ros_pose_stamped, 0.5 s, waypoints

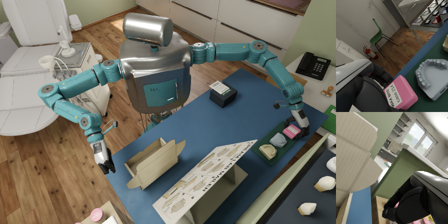R 562 -301 141, 34 16 -93, 94 -6 34, 0, tips 14 39 125, 18 50 125, 6 43 73. L 550 593 40, 0 0 -100, -94 -33 0, 51, tips 15 -14 124, 22 -80 125, 4 -80 125. Base. Camera 936 -110 898, -62 11 -77, 24 97 -6
right_pose: {position: {x: 0.5622, y: -0.3011, z: 0.1410}, orientation: {x: 0.703, y: 0.684, z: 0.182, w: 0.063}}
right_gripper: {position: 0.0000}
right_thumb: {thumb_x: 0.0143, thumb_y: 0.0387, thumb_z: 0.1245}
right_index: {index_x: 0.0178, index_y: 0.0501, index_z: 0.1252}
right_middle: {middle_x: 0.0060, middle_y: 0.0433, middle_z: 0.0726}
left_pose: {position: {x: 0.5501, y: 0.5934, z: 0.0402}, orientation: {x: -0.816, y: 0.578, z: 0.001, w: 0.000}}
left_gripper: {position: 0.0509}
left_thumb: {thumb_x: 0.0149, thumb_y: -0.0140, thumb_z: 0.1244}
left_index: {index_x: 0.0216, index_y: -0.0796, index_z: 0.1254}
left_middle: {middle_x: 0.0043, middle_y: -0.0803, middle_z: 0.1252}
base: {forward: 0.0000, left: 0.0000, turn_left: 0.000}

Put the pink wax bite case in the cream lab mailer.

right_pose: {position: {x: 0.5620, y: -0.3013, z: 0.1411}, orientation: {x: 0.703, y: 0.684, z: 0.183, w: 0.063}}
right_thumb: {thumb_x: 0.0153, thumb_y: 0.0426, thumb_z: 0.1236}
right_index: {index_x: 0.0169, index_y: 0.0518, index_z: 0.1254}
right_middle: {middle_x: 0.0060, middle_y: 0.0434, middle_z: 0.0730}
left_pose: {position: {x: 0.5347, y: 0.5402, z: 0.1103}, orientation: {x: -0.780, y: 0.625, z: -0.001, w: 0.002}}
left_gripper: {position: 0.0363}
left_thumb: {thumb_x: 0.0160, thumb_y: -0.0303, thumb_z: 0.1223}
left_index: {index_x: 0.0211, index_y: -0.0686, index_z: 0.1238}
left_middle: {middle_x: 0.0047, middle_y: -0.0742, middle_z: 0.1244}
